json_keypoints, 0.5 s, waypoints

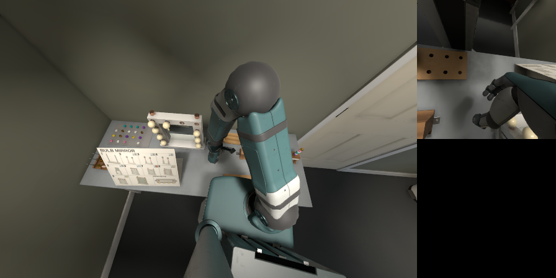R 309 188 184, 49 -34 -80, -67 43 -60, 46, tips 15 17 124, 21 77 125, 4 77 125. Base. Head 12 62. Camera 3 187 950, 46 10 -88, 22 -98 0
{"arm": {"points": [249.2, 228.2, 280.3, 330.7, 173.4, 203.9, 286.5, 201.7, 164.7], "thumb": [15.0, 16.5, 124.4], "index": [21.4, 77.2, 125.4], "middle": [3.7, 77.0, 125.5]}, "base": [0.0, 0.0, 0.000], "head": [0.218, 1.082]}

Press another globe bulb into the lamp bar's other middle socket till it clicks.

{"arm": {"points": [247.0, 70.2, 234.6, 280.3, 1.6, 136.3, 222.1, 27.2, 120.6], "thumb": [15.2, 16.6, 124.4], "middle": [3.8, 77.5, 125.5]}, "base": [-0.1, 0.0, 0.001]}
